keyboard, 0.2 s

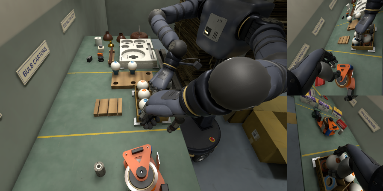R 93 465 484, 1 100 -2, -63 -1 -77, 49, tips 15 14 124, 23 78 126, 6 78 125, -10 42 56, -22 42 51. L 62 321 246, 0 100 0, 77 0 -63, 27, tips 15 -26 124, 21 -68 125, 4 -68 125, -13 -68 122, -27 -71 109. Camera 574, 2 67 74, 100 -4 0

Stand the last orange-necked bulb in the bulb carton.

R> a1 f13 x15 L> x1
